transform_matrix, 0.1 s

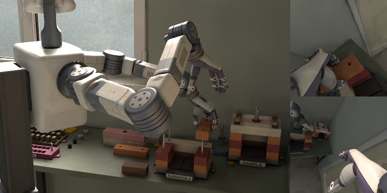R 420 -381 491, 0 0 -100, 100 0 0, 96, tips 15 -12 123, 21 106 124, 4 106 125, -13 107 122, -28 104 102. L 681 -86 215, 2 1 -100, -68 73 -1, 48, tips 14 -16 124, 23 -78 125, 6 -79 125, -10 -43 56, -22 -41 51. Base. Camera -459 -1431 896, 50 81 -30, 85 -53 0
right matrix: 0.001 1.000 -0.001 0.420 1.000 -0.001 0.001 -0.381 0.001 -0.001 -1.000 0.491; gripper: 0.096; thumb: 0.015 -0.012 0.123; index: 0.021 0.106 0.124; middle: 0.004 0.106 0.125; ring: -0.013 0.107 0.122; little: -0.028 0.104 0.102
left matrix: -0.734 -0.679 0.018 0.681 -0.679 0.734 0.007 -0.086 -0.018 -0.007 -1.000 0.215; gripper: 0.048; thumb: 0.014 -0.016 0.124; index: 0.023 -0.078 0.125; middle: 0.006 -0.079 0.125; ring: -0.010 -0.043 0.056; little: -0.022 -0.041 0.051
base: 0.000 0.000 0.000

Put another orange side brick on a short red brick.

left matrix: -0.733 -0.679 0.018 0.681 -0.679 0.734 0.007 -0.086 -0.018 -0.007 -1.000 0.181; gripper: 0.033; thumb: 0.018 -0.056 0.111; index: 0.022 -0.058 0.121; middle: 0.005 -0.057 0.119; ring: -0.010 -0.042 0.056; little: -0.021 -0.041 0.051
